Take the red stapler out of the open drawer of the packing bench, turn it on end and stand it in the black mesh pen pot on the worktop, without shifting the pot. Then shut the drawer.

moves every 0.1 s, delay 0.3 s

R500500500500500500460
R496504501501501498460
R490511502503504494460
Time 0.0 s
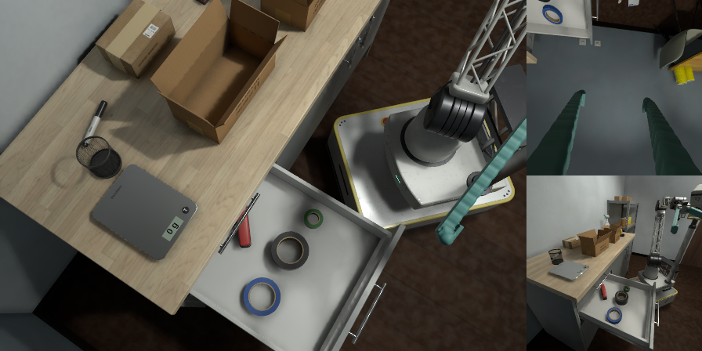C573 R604690268466529410590483461190e683663483

R482520503505507489460
R475528504506510486460
R470533505507513483460
R466537506508515482460
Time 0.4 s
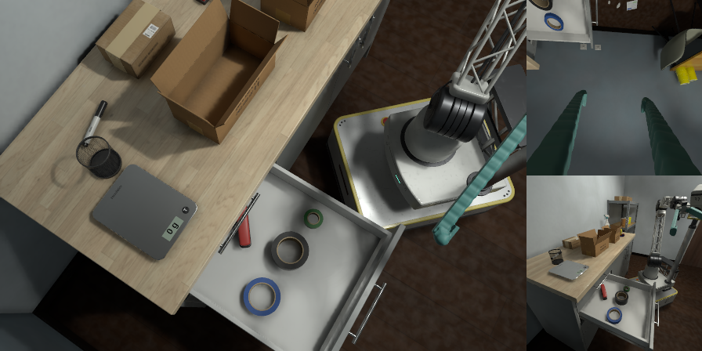C573 R598696269464537414585475454169e685661479

R464539506509516482460
R464539507508518482460
R464539507507519483460
R464540508507519484460
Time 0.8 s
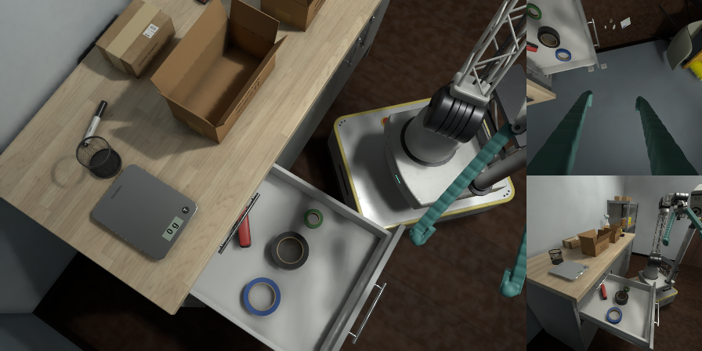C573 R586710271461554426567462437137e685654464

R464540507507520484460
R465541507506521485460
R465541506506521486460
R465542507505521486468
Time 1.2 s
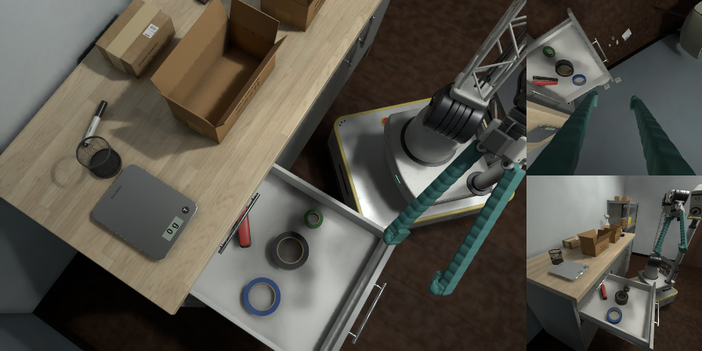C573 R571727274459571442536454419101e680647445

R464542506505522487500
R464542507505523488500
R464542506505523489500
R465542507505524491500
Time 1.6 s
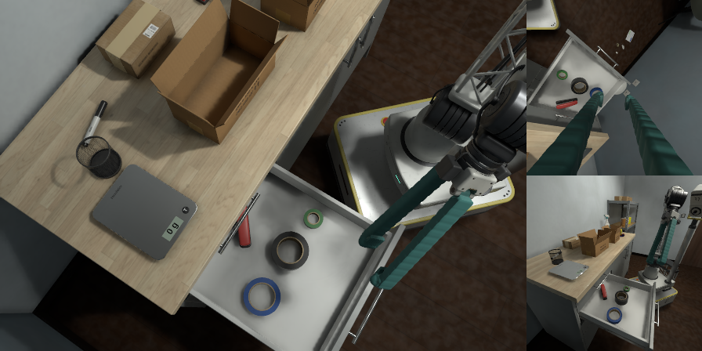C573 R556746277462583460499456410065e670641423

R465542507505524492500
R465541507505524493500
R465542507505524494500
R466543506506525496500
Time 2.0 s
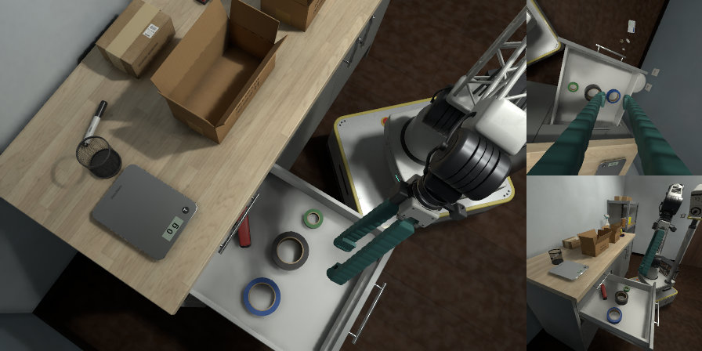C573 R541764280466591479461465415060e654638401

R466545506506525496500
R466545505506524497500
R466543506506524499500
R466540508506524500500
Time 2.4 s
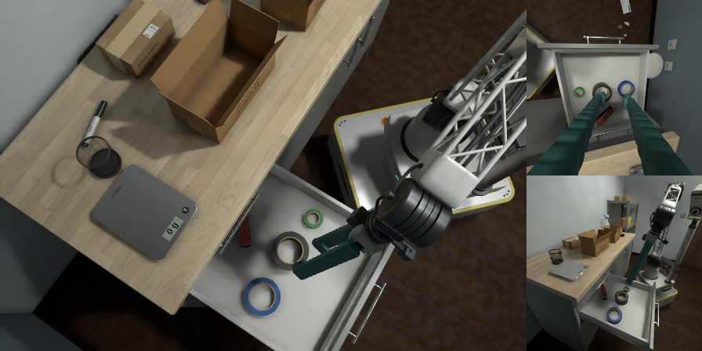C573 R525783282470595498430477433060e635640378

R463536510506525502500
R461532513506525503500
R463528514506522504500
R467526515506518505500
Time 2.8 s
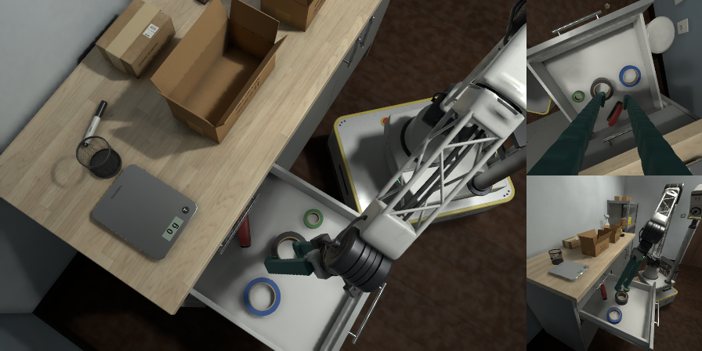C573 R510801286475596516409483461060e614648356

R474523513504512505500
R483519511502507504500
R490512508501503503500
R495508504
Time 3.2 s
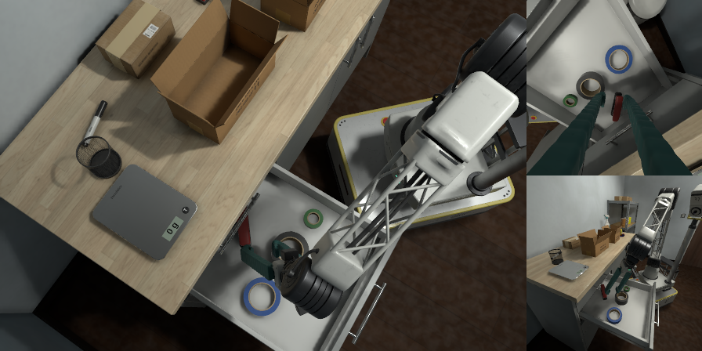C573 R495814293478593531403481488060e598656343

R499503502
hold
R500500500500500500500
hold
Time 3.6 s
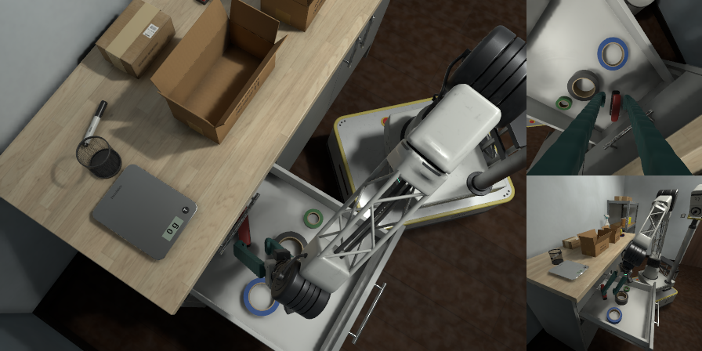C573 R493817294477592532403479489060e596657341

hold
hold
hold
R495508505
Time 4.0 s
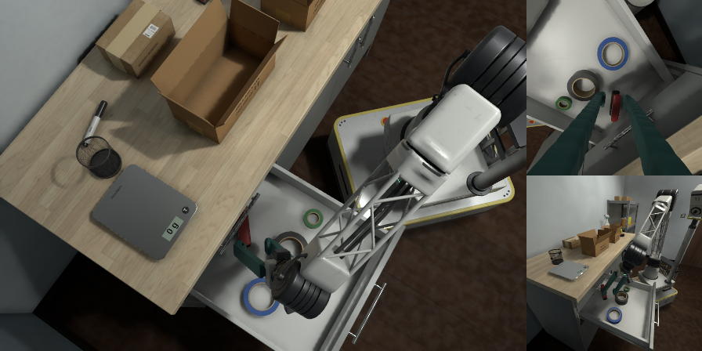C573 R493817294477592532403479489060e596658341

R490517510
R486528514
R484534516
R486533515
R491525511
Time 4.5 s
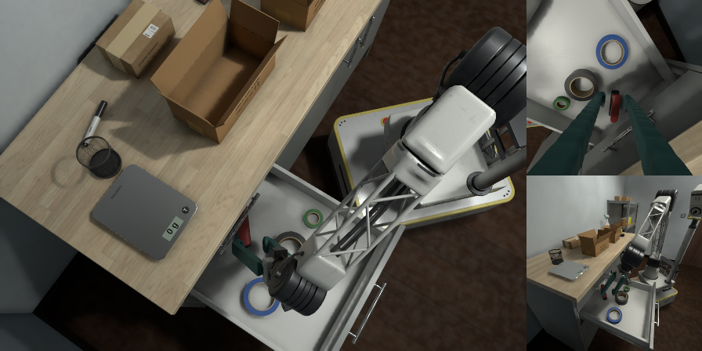C573 R489823298477592532403480489060e592659340

R495516506
R497511504
R498505502
hold
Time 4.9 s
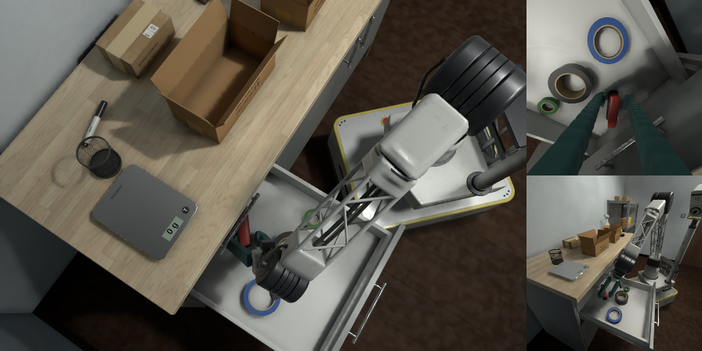C573 R485835303477592532403480489060e586662339

hold
hold
R500500501500500500460
R500500501500500500460
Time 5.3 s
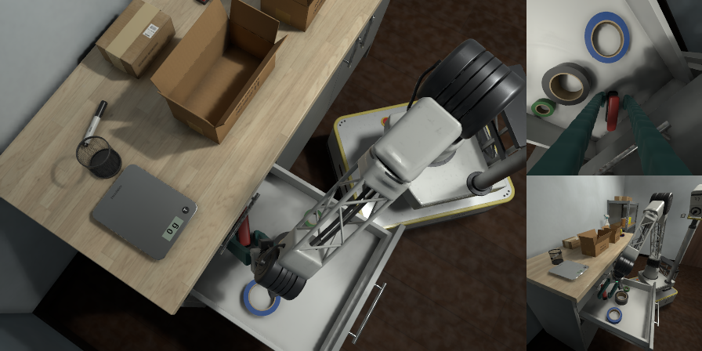C573 R484837303477592532403479489060e585663338

R500499500500500500460
R500499500500500500460
R500500500500500500460
R500500500500500500460
R500500500500500500465
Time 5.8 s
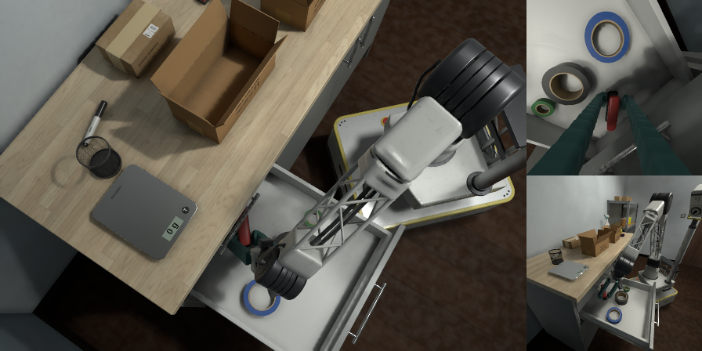C573 R484836303477592532403479489039e585663339

hold
hold
hold
hold
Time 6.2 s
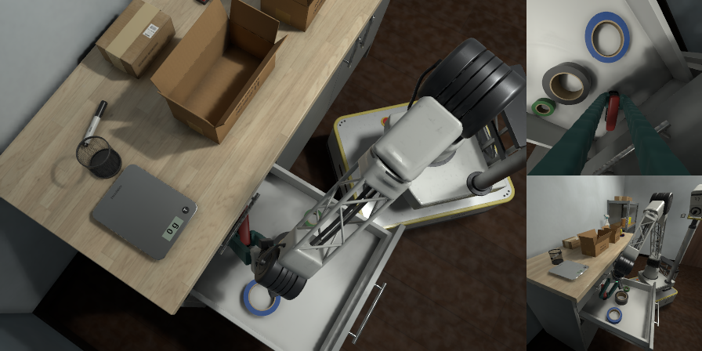C573 R484836303477592532403480489032e585663339

hold
R502494497
R505486493500501501500
R509476486499504503500
R512469479499507505500
R515461471498510507500
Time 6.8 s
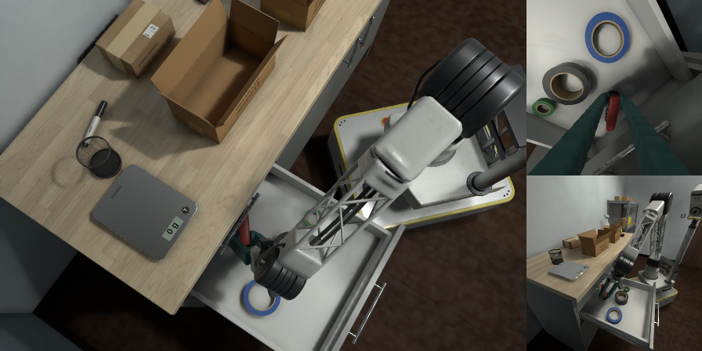C573 R485835302477592532403479489032e587662339

R518456467496513508500
R519452469495517508500
R516449473493520507500
R511446482491521505500
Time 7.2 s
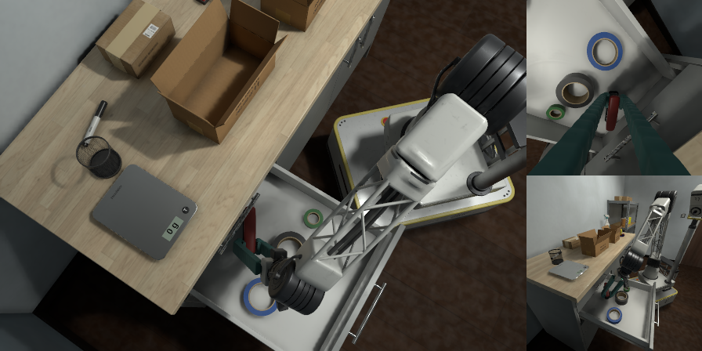C573 R491818290472590532405469505032e597658338

R504444491490522504500
R498442499490523502500
R492441505491523502500
R487442510492521503500
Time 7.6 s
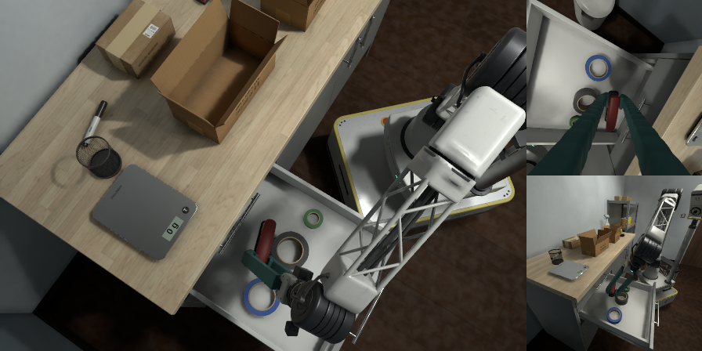C573 R497798282473591530413463533032e604654342

R483442511494519505500
R480444513495518507500
R476447515496518509500
R471450517496517510500
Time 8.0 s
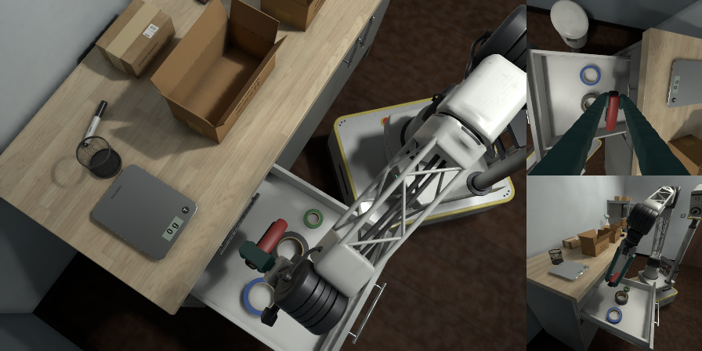C573 R493772284479595524431468565032e604652350

R467453520495515511500
R464458523495514512500
R461460525494513513500
R458465526495512513500
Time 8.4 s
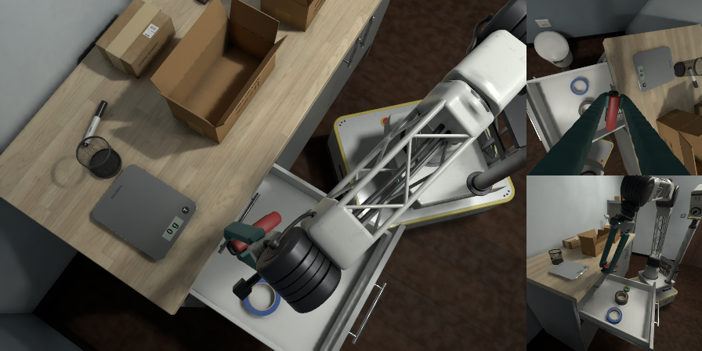C573 R480747292473594522457467584032e604651355

R456467527495511515500
R455470527496511517500
R455470528496511518500
R454472528496510519500
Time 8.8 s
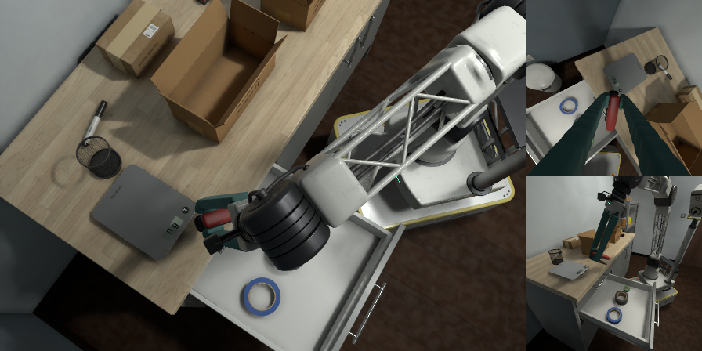C573 R462732303460589520480470593032e605649361

R453472528496509520500
R453473528496508521500
R452474528496508521500
R452476528497509521500
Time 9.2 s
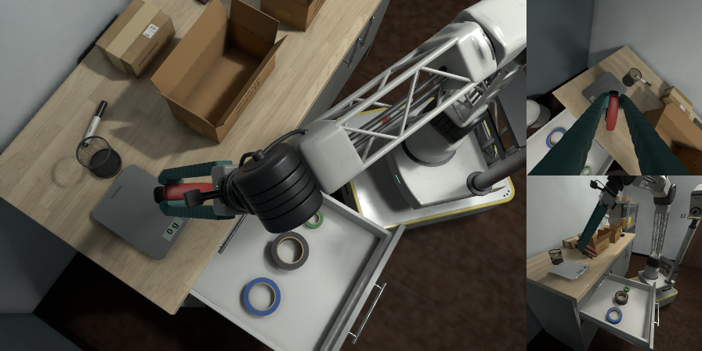C573 R442719316441578522503475597032e608647367

R451478529497510521500
R451479529498510521500
R452483529499511521500
R456491525499510518500
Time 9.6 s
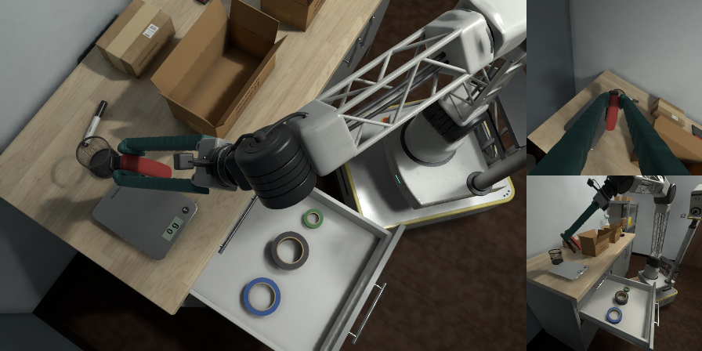C573 R421708329424559527523485596032e609646370

R463499520500508515500
R474507514501505510500
R484513508501503505500
R492512503500501502500
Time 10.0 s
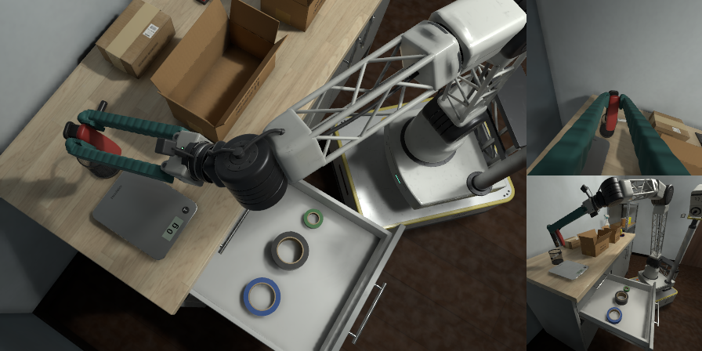C573 R402704340416539538539495592032e600649367

R496507501
hold
R500501501
hold
